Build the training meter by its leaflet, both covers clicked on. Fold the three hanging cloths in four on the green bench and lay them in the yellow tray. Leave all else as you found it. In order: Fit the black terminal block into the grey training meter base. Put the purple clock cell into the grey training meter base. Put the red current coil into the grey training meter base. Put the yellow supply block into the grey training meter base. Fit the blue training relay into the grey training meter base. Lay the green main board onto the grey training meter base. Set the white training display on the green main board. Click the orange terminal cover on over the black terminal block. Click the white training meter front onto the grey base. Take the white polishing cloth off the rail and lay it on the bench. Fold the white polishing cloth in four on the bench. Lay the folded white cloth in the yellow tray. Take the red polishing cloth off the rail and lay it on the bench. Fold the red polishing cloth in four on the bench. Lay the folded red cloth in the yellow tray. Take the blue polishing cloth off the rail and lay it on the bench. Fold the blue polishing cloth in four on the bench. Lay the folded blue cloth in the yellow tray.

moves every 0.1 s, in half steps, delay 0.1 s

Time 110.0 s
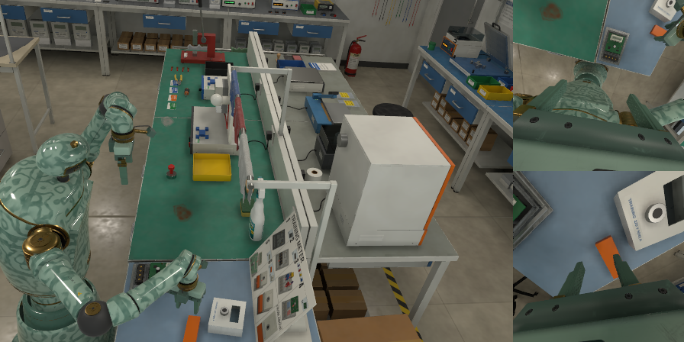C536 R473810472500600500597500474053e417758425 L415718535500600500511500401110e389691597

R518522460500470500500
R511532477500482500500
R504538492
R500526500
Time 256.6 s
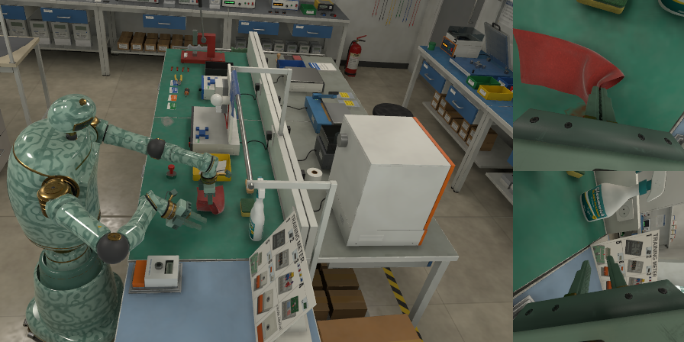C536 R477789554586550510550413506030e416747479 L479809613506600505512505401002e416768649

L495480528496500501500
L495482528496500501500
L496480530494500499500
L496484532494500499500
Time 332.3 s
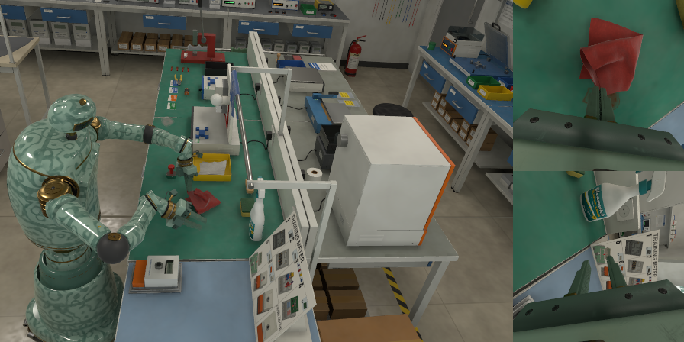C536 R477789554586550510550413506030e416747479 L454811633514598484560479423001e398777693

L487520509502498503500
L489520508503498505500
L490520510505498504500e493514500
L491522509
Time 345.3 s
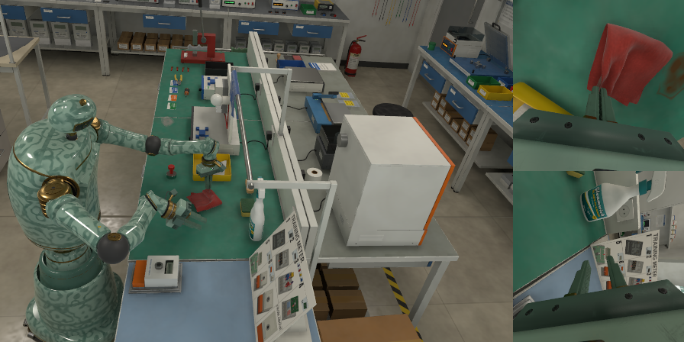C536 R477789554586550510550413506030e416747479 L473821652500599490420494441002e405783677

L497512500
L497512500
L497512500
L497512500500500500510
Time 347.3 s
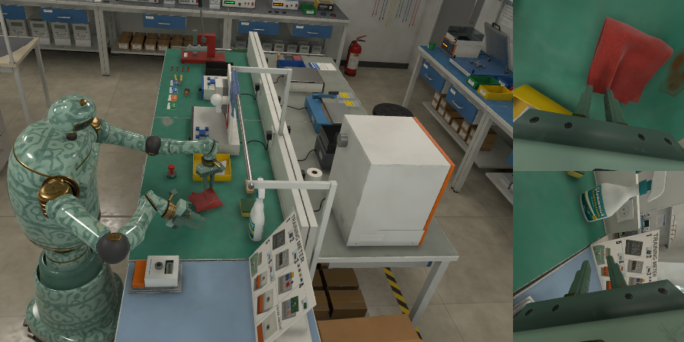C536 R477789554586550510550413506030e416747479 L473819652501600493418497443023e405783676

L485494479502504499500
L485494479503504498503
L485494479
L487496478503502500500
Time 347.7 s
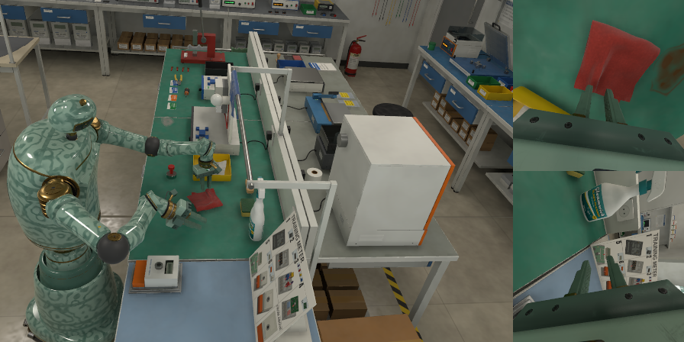C536 R477789554586550510550413506030e416747479 L471818647503600495416499446026e404784676

L491498487
hold
hold
hold
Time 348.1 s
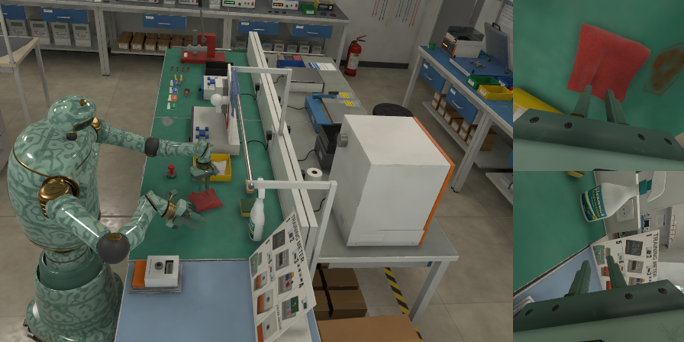C536 R477789554586550510550413506030e416747479 L469818644502600496415500447026e404784676

hold
hold
L502498496500492500500
L503498490502482499503
L505498487502474499500
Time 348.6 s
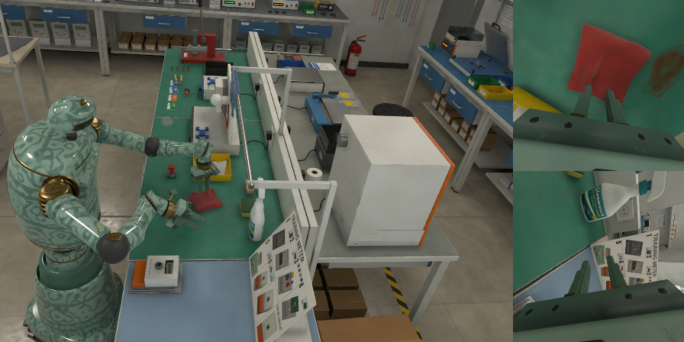C536 R477789554586550510550413506030e416747479 L469818644503600496419500441029e405784676

L505498487500468497500
L507498485500464497500
L507500485502464499503
L506500484500464500500
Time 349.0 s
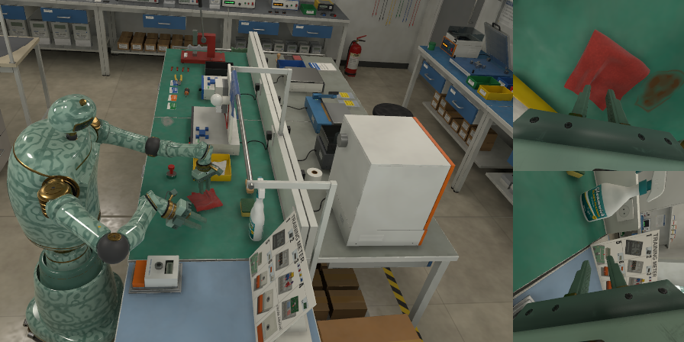C536 R477789554586550510550413506030e416747479 L471818640504600498436502423032e406782674

L506500484500464500500e507498483
L506498484502464499500
L506498484502462499500
L506498484502464499500
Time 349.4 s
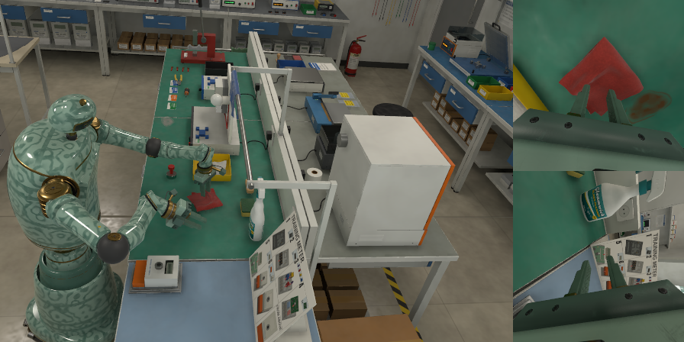C536 R477789554586550510550413506030e416747479 L472818637505600500455502411032e407782671

L507498485502464499504
L507498485502464499500
L506498484502464499500
L506498484502464499500
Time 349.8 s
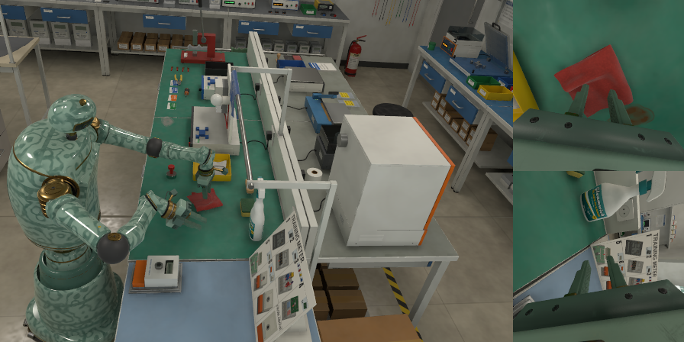C536 R477789554586550510550413506030e416747479 L474817634505600503481503402036e409780668

L507500485500464500503
L506500484499464498500
L506498484500464497500
L507498485502464499500
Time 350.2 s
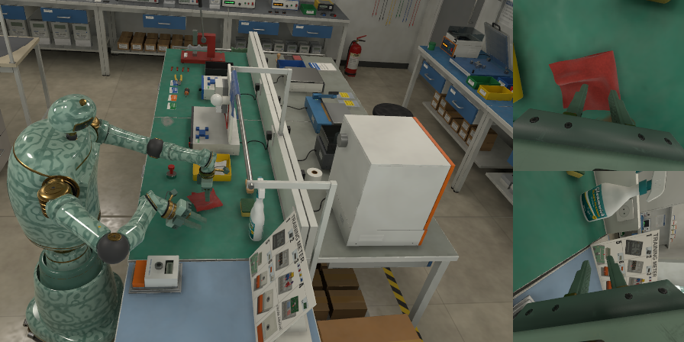C536 R477789554586550510550413506030e416747479 L475818630504600504511504401039e411778664

L506498484502464499503
L506498484502464499500
L505498487502466499500
L504498488500472500500
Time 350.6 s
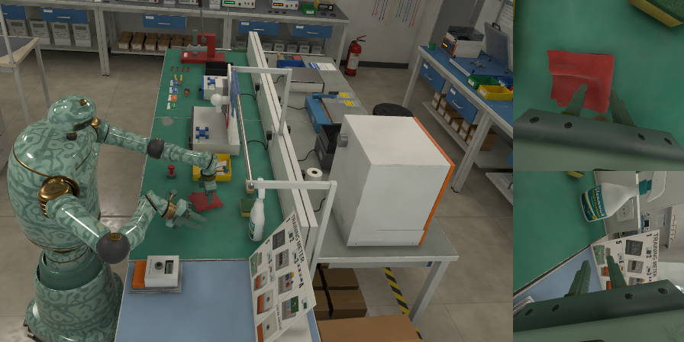C536 R477789554586550510550413506030e416747479 L477817628503600507533505406042e413776661

L501500492500480500500
hold
hold
hold
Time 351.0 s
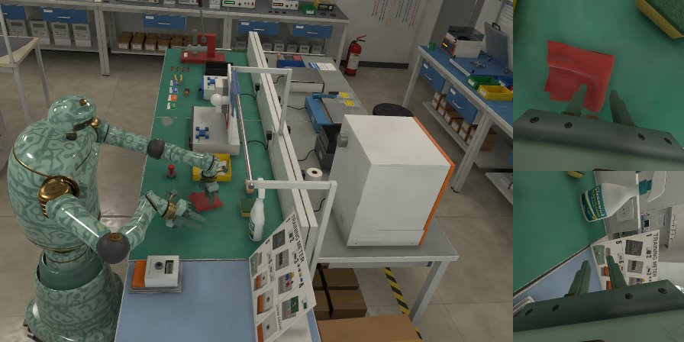C536 R477789554586550510550413506030e416747479 L477818626502600507544505410042e414775658

L499504498
L499508498500498500500
L499514496
L499518496
L499522496
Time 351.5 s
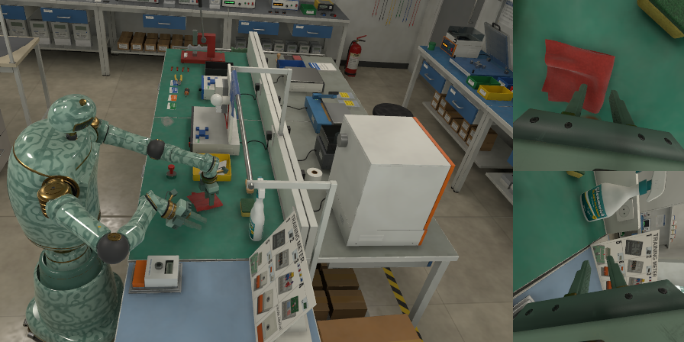C536 R477789554586550510550413506030e416747479 L477819626502600507545505411042e413775658

L498520497499498498500
L498516497
L499510498
hold
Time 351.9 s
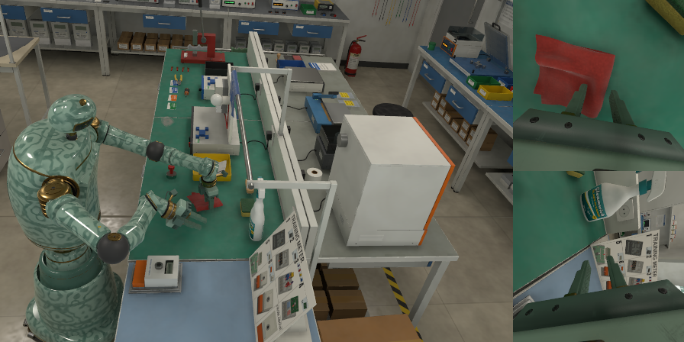C536 R477789554586550510550413506030e416747479 L477824625503600507546505411042e413778657

hold
L499500498
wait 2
L498502501
L498506501
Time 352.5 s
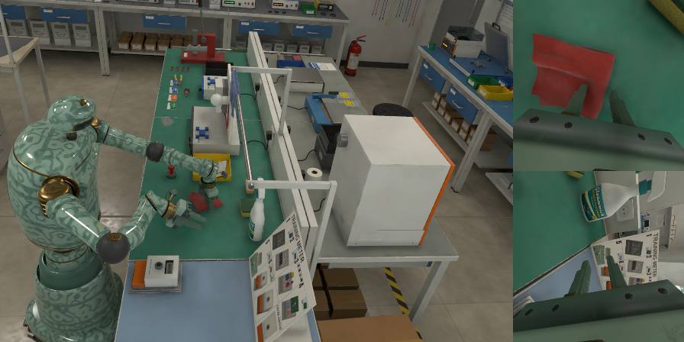C536 R477789554586550510550413506030e416747479 L477825625503600507546505411042e413778657

L500510500
L500510500
L500508500
L497508500
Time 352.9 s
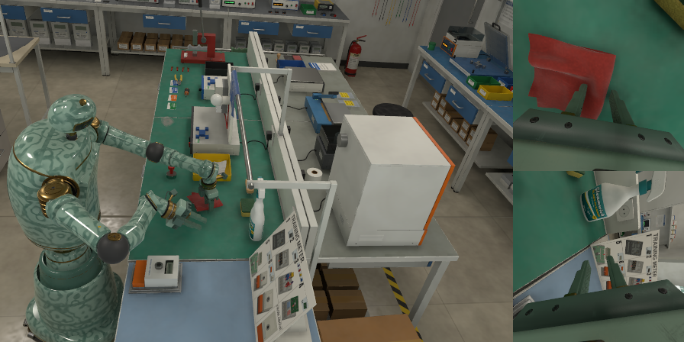C536 R477789554586550510550413506030e416747479 L477826625503600507546505411042e412778657

L497508500
L500508500
L500498500
hold
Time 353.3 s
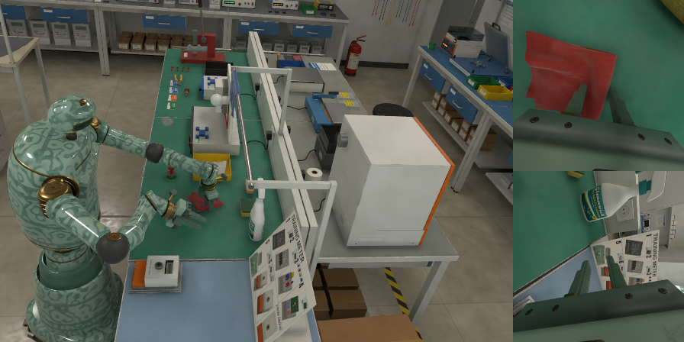C536 R477788554586550510550413506030e416747479 L477828625503600507546505411042e412779656

hold
hold
hold
hold
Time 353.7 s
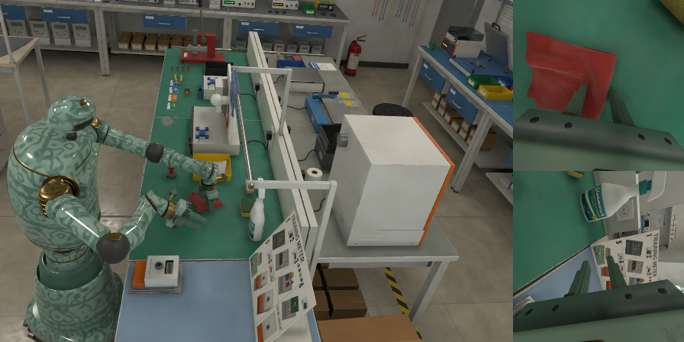C536 R477789554586550510550413506030e416747479 L477827625503600507546505411042e412779656

hold
L498502501
hold
L500502500
L500504500500500500496
hold
L497502500500500500495
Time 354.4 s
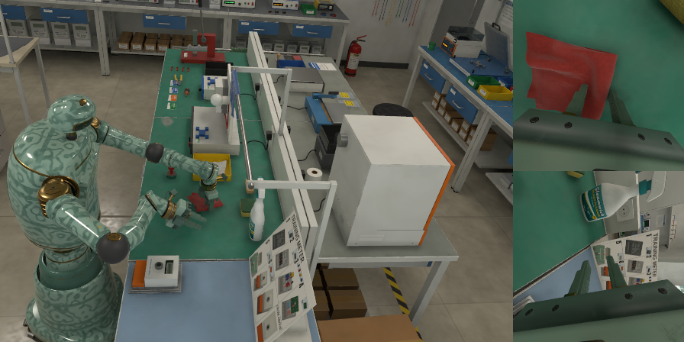C536 R477788554586550510550413506030e416747479 L477828625503600507546505411038e412779656

hold
L500504500500500500494
hold
L499504498500500500496
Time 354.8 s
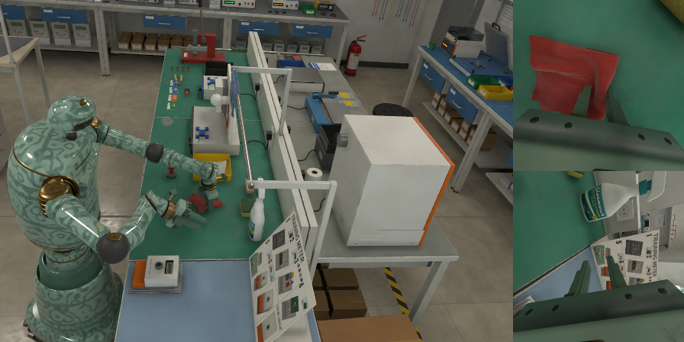C536 R477789554586550510550413506030e416747479 L477828625502600507546505411027e412779656

hold
L499504498500500500495
hold
L500504500499500498495
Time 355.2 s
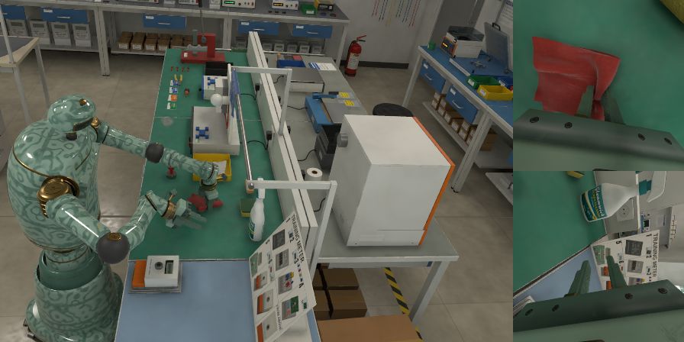C536 R477789554586550510550413506030e416747479 L477828625502600508546506411019e412779656

hold
L498504501498500501495
hold
L500504500500500500495
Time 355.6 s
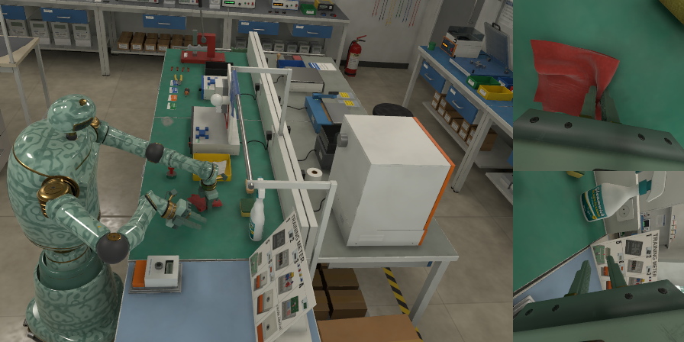C536 R477789554586550510550413506030e416747479 L477828625502600507546505411011e412779656

L498504501500498500495
L498504501
L498504501500500500500
hold
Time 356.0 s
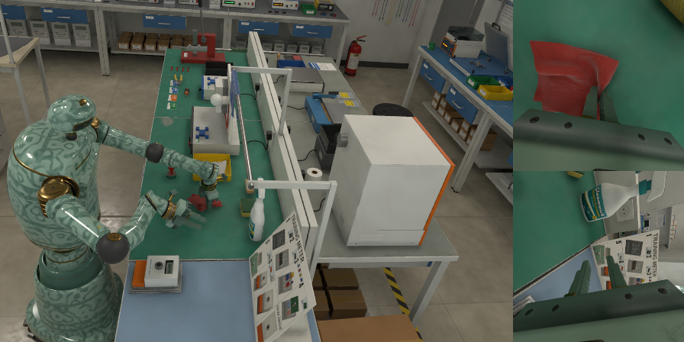C536 R477789554586550510550413506030e416747479 L477828625502600507546505412007e412778656

hold
L498504501
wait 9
L498506501
hold
L498504501
hold
hold
hold
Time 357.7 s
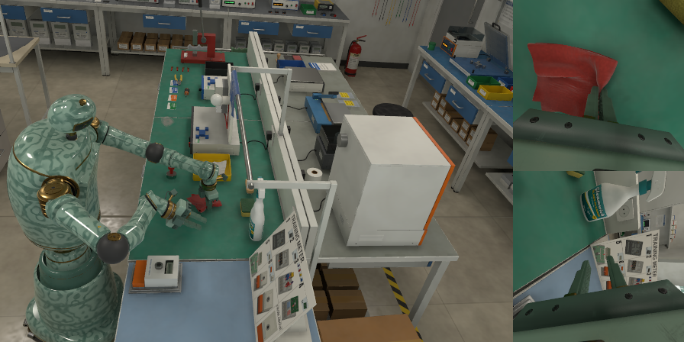C536 R477789554586550510550413506030e416747479 L477828624502600507546505411004e412779656

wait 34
L498500501
L497494502
L497490502
L498486501
L500484500
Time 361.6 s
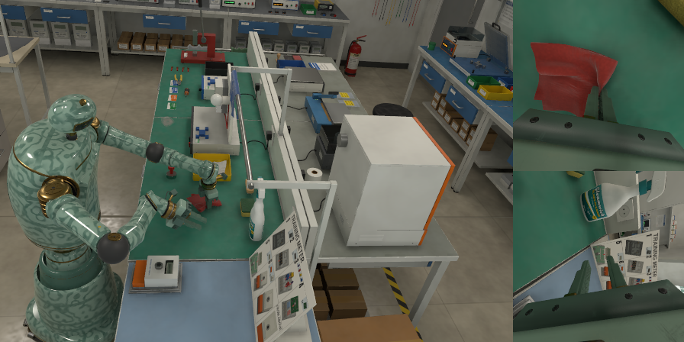C536 R477789554586550510550413506030e416747479 L477826625502600507546505411004e412778657

L499486498
L497492500
hold
hold
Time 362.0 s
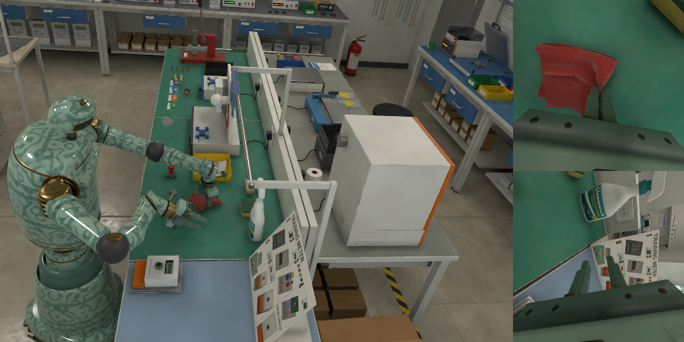C536 R477789554586550510550413506030e416747479 L477824625502600507546505411004e413778657

hold
L498496501
L498492501
L498490501
L498490501
L498490501
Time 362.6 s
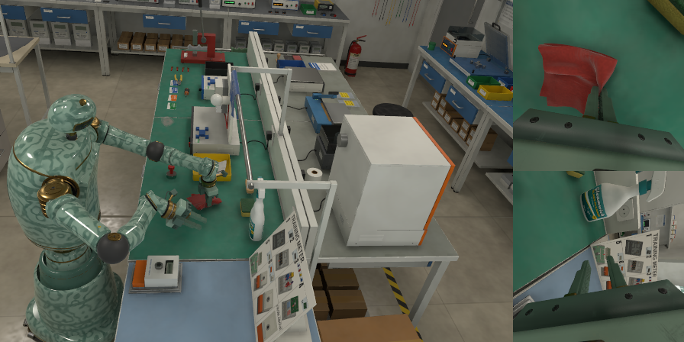C536 R477789554586550510550413506030e416747479 L476823625502600507546505411004e413777657

L498492501
L498494501
hold
hold
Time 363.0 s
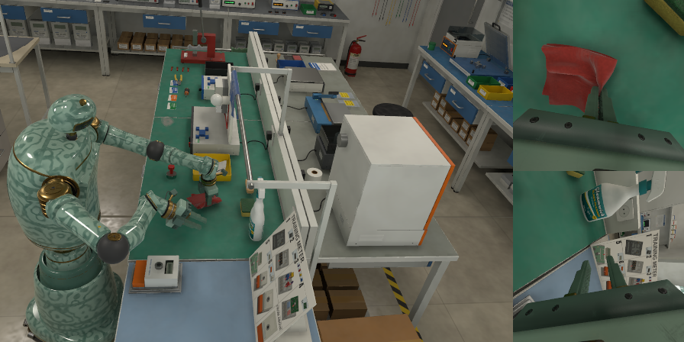C536 R477789554586550510550413506030e416747479 L476822625502600507546505411004e413777658

hold
L498488504
L497478507499502498500
L497472510499504498500
L496474508497504500500
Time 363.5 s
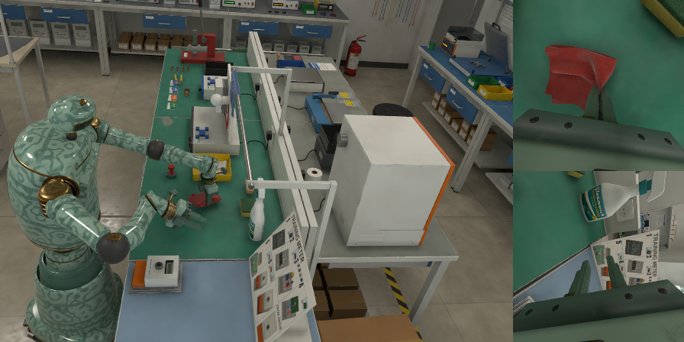C536 R477789554586550510550413506030e416747479 L476819626503600507545505411004e413776660

L496474508497504500500
L495474511
L495474511500504500500
L495474511499506498500
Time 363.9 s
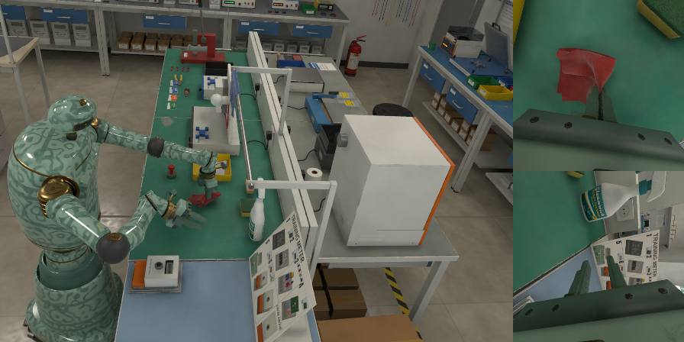C536 R477789554586550510550413506030e416747479 L476814628504600505543503410004e413775662

L496474512
L496474512499504498500
L496474512499506498500
L498476511
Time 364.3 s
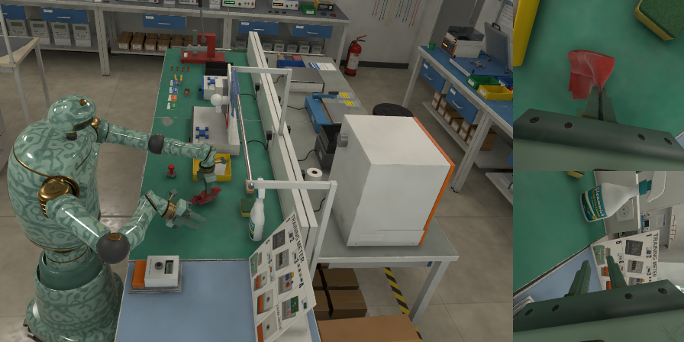C536 R477789554586550510550413506030e416747479 L475809630505600504540502408004e413773666

L497484507
hold
hold
hold
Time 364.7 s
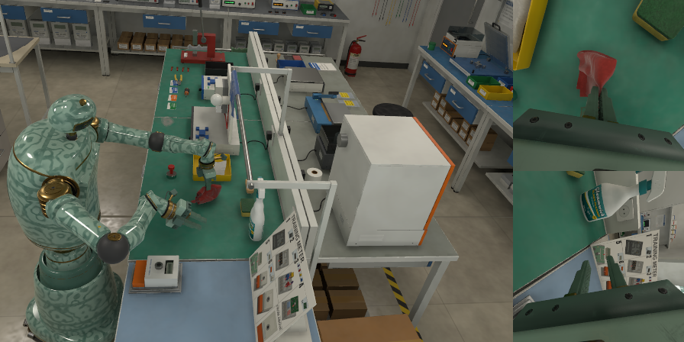C536 R477789554586550510550413506030e416747479 L475806632505600504539502408004e413771668

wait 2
L499492506500504497500
L500482510
L499472516499506498500
L498466518499508498500
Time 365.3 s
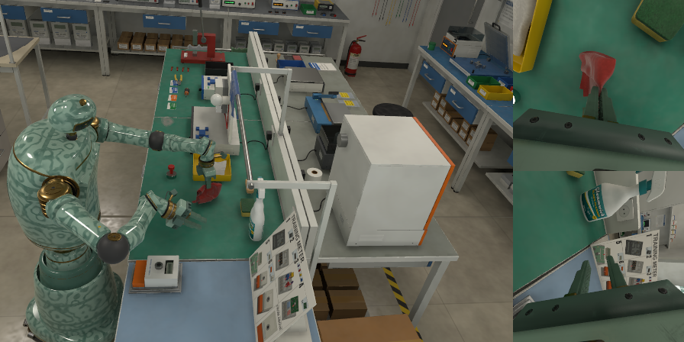C536 R477789554586550510550413506030e416747479 L475803633507600504537501407004e413771669

L499468526499510498500
L500474532500510497500
L502482538500510497500e494486529
L503484539499510498500
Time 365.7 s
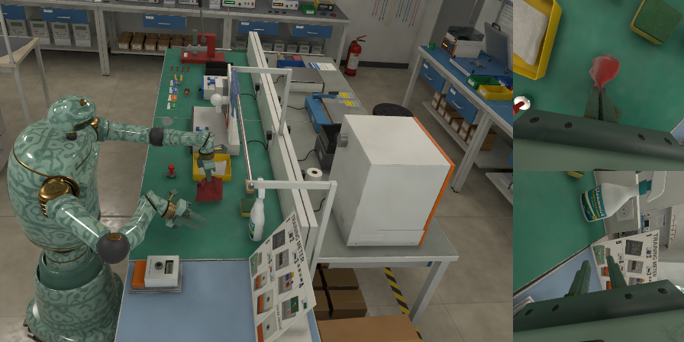C536 R477789554586550510550413506030e416747479 L475797639509600503530500405004e412768673

L502488540500510500500
L502490540502508499500
L503492542502508499500
L502494540500508500500
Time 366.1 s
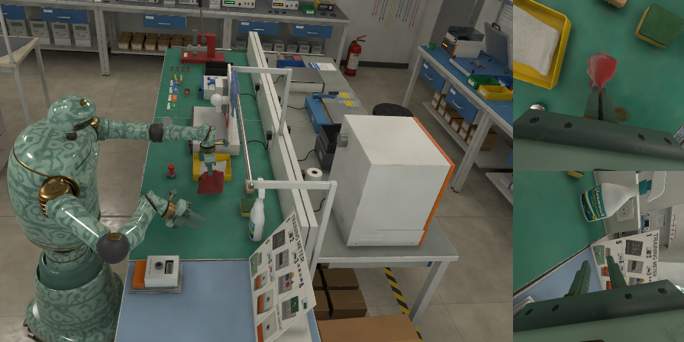C536 R477789554586550510550413506030e416747479 L476795648510599503524500403004e411766679

L500498542500508500500
L500500542500508500500
L501500543500508500500
L502500540500508500500
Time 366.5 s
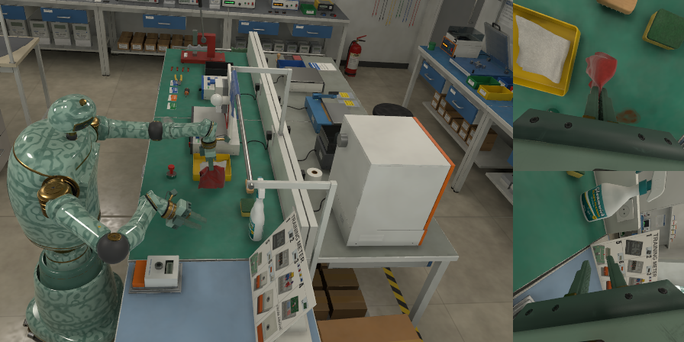C536 R477789554586550510550413506030e416747479 L476795656510599502518500402004e409766683

L502500540502508499500
L502502540502506499500e491510511
L500502532500506500500e493510507
L499500523
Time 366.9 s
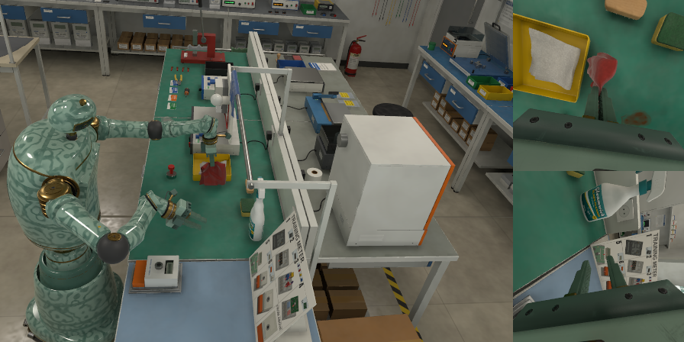C536 R477789554586550510550413506030e416747479 L477796665510599502512500401004e407767686

hold
hold
hold
hold
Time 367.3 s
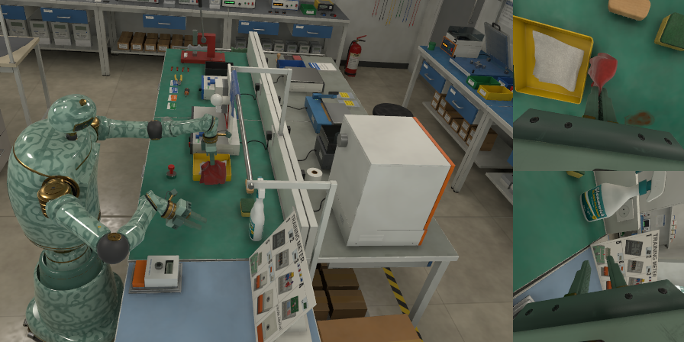C536 R477788554586550510550413506030e416747479 L477796667510599501511500401004e406767687

hold
hold
hold
hold
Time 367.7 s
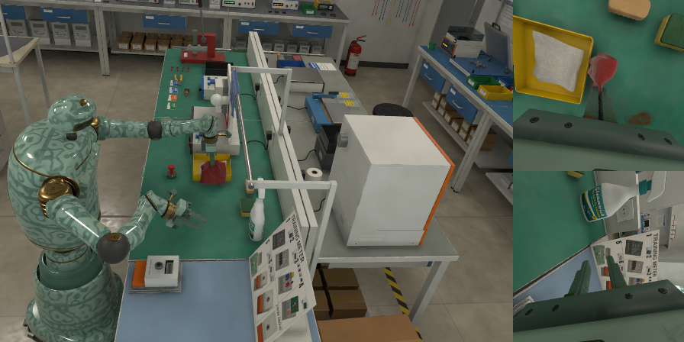C536 R477789554586550510550413506030e416747479 L477796667510599501511500401004e406767687

hold
hold
hold
hold
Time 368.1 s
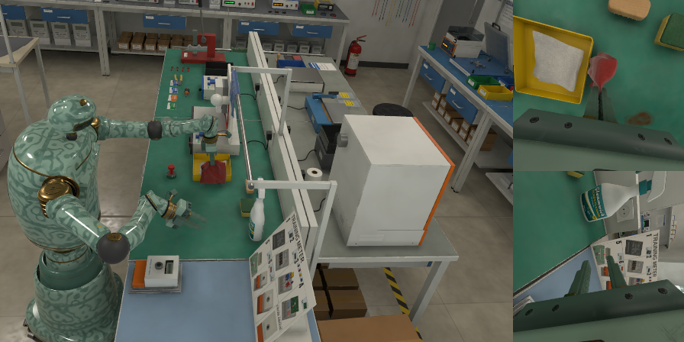C536 R477789554586550510550413506030e416747479 L477796667510599501511500401004e406767687

hold
hold
hold
hold
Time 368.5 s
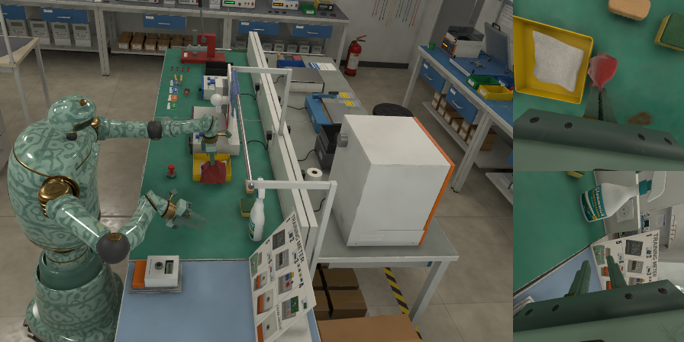C536 R477789554586550510550413506030e416747479 L477796667510599501511500401004e406767687

hold
L499498498502510499500
L500498493502520499500
L499498488503530500500
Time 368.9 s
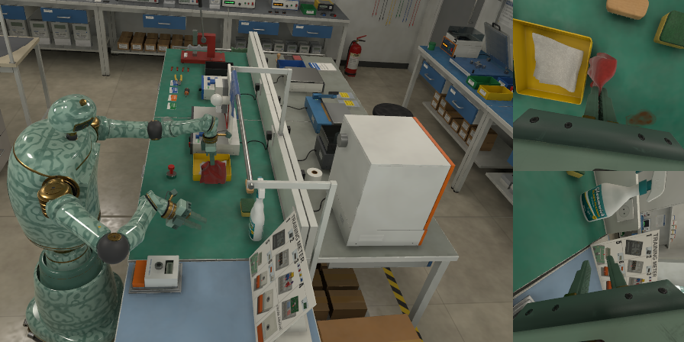C536 R477789554586550510550413506030e416747479 L477795666511599501504501400004e407768686

L498496487504536499500
L500496486504538499500
L498496484504538499500e502496496
L498498484506540501500e502494499
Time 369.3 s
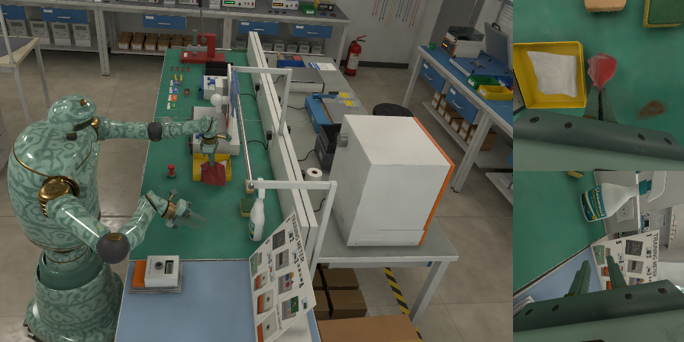C536 R477789554586550510550413506030e416747479 L477795664511599501481504402004e407768685

L498496487504540499500e503498498
L500498486503538500500e503506490
L500496486504538499500e503504490
L497496485504538499500e502496499
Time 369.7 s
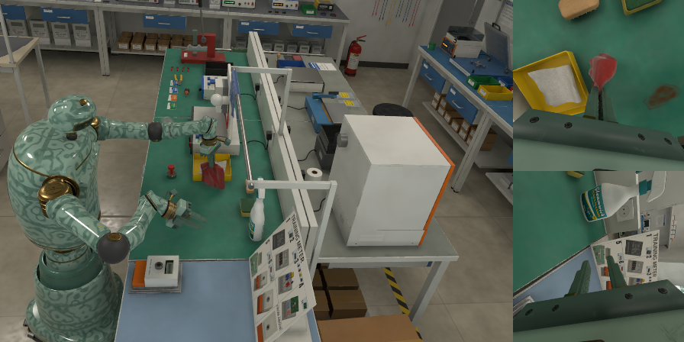C536 R477788554586550510550413506030e416747479 L477795661512599501454506411004e407768684

L498498487506540501500e501492502
L499498488506540501500
L499498491504540499500
L500496493504538499500
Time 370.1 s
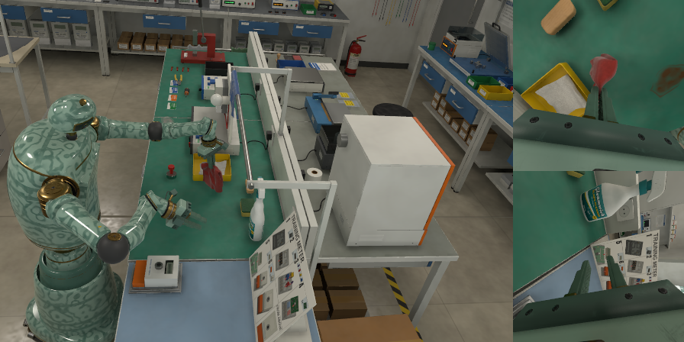C536 R477789554586550510550413506030e416747479 L477794658513599501428510431004e408768684

L498498494504538499500
L499500491506538501500e502498499
L500500493506538501500e501496502
L498498494504538499500
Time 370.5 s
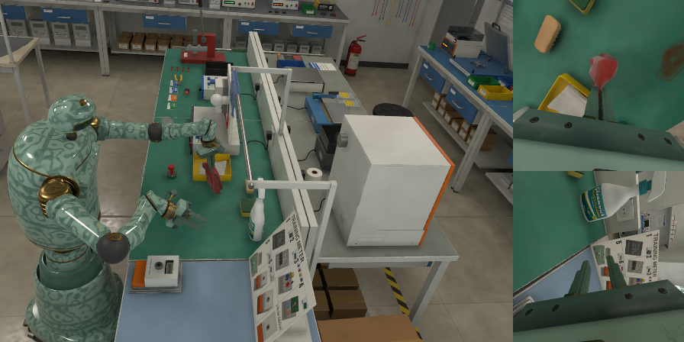C536 R477789554586550510550413506030e416747479 L477794657513599502414512451004e408768683

L499498496504540499500
L499498496506540498500
L499498496507540500500
L499500498506538501500e498496501
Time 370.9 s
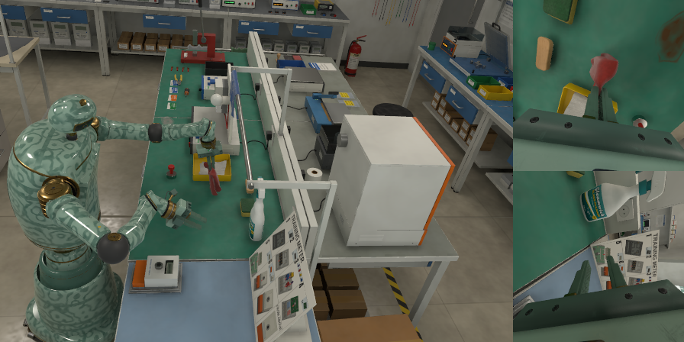C536 R477789554586550510550413506030e416747479 L477794655514599502403514482004e408769682

L498500501506538501500
L500500503504538499500
L498500501506540501500
L500500503506538501500
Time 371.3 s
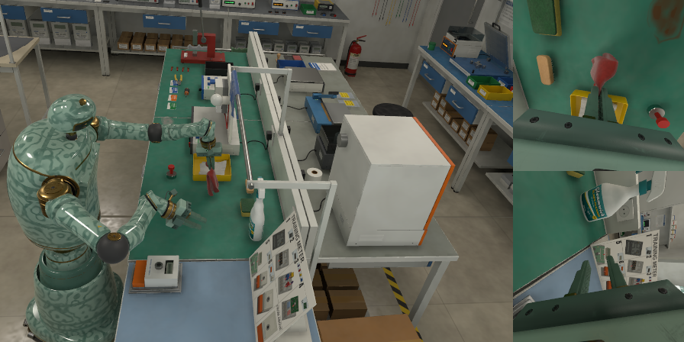C536 R477789554586550510550413506030e416747479 L477795656514599501401514507004e408769683

L501498504506538501500
L500500507506538501500
L500500507506540501500e497494510
L499500506506540501500
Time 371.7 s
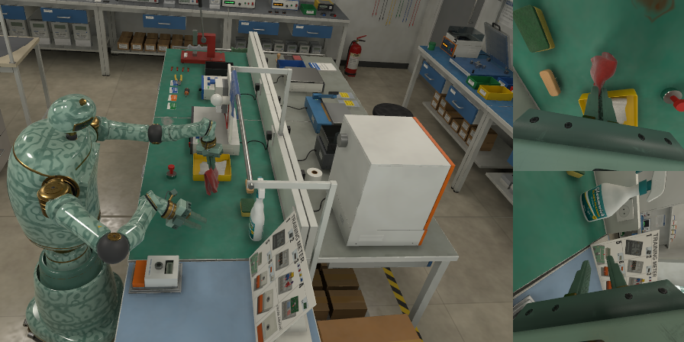C536 R477789554586550510550413506030e416747479 L477795657514599501409512539004e408769682

L499498508506538501500
L500500507504538499500
L500500507504538499500
L500500510506540501500
